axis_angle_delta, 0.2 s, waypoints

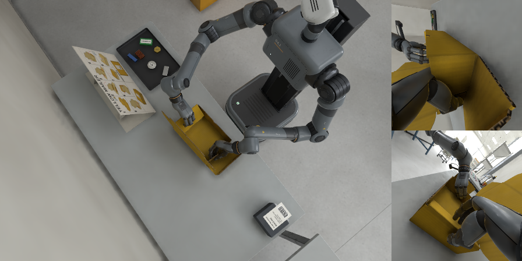R 599 -100 72, 17 17 -97, -8 98 16, 34, tips 17 19 124, 26 70 125, 6 69 125, -15 69 121. L 595 136 27, 75 15 -64, -14 99 7, 0, tips 16 -34 123, 24 -48 124, 6 -49 124, -13 -49 120. Base. Camera 792 248 1511, -13 -18 -97, -81 58 0

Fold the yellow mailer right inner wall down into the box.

right position: 0.2 0.1 -0.5; rotation: -0.66 -0.75 -0.10 5.0; gripper: 3.2; thumb: 0.0 0.2 -0.1; index: 0.0 0.0 0.0; middle: 0.0 0.0 0.0; ring: 0.0 0.0 0.0
left position: 0.0 0.1 -0.7; rotation: 0.05 -0.82 -0.57 0.4; thumb: 0.3 -2.0 -0.7; index: -0.1 0.8 -0.4; middle: 0.0 0.2 -0.1; ring: 0.0 0.2 -0.1
base: 0.0 0.0 0.0
